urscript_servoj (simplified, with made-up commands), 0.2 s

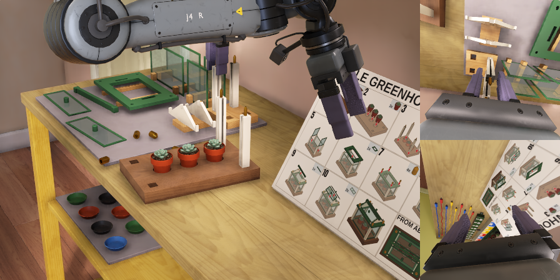R joints -13 20 -15 113 22 -81 34, 406 -304 262, 32 -22 -92, 56 83 0, 94. L joints -15 -3 18 98 -12 -82 13, 318 335 145, 0 0 -100, -34 94 0, 34. Torso joints 727. Base. Camera -17 -1251 688, 18 89 -42, 98 -20 0
right: servoj([-0.2347, 0.3512, -0.2680, 1.9781, 0.3876, -1.4114, 0.5923])
right: rq_move(0)
left: servoj([-0.2650, -0.0540, 0.3135, 1.7025, -0.2033, -1.4312, 0.2288])
left: rq_move(163)
set_torso([0.727])
set_base([0.000, 0.000, 0.0000])

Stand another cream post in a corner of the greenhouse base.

left: servoj([-0.2616, -0.0516, 0.3124, 1.6921, -0.2022, -1.4239, 0.2287])
left: rq_move(255)
